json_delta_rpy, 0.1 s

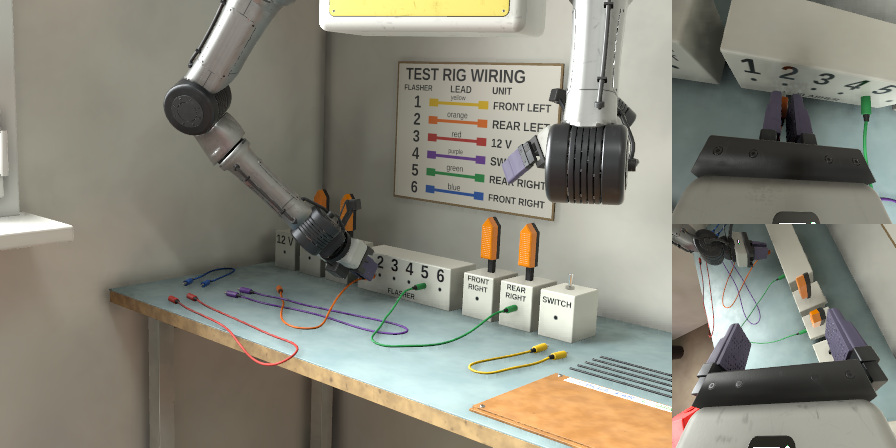R 239 -119 290, 41 68 -61, 80 -59 -12, 94. L 370 229 57, 76 -34 -56, -40 -92 0, 11. Base. Camera -1318 -388 456, 91 37 -17, 38 -92 2

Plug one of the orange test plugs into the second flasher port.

{"left": {"position": {"x": 2.5, "y": -1.2, "z": 0.0}, "grip": 0.00}}
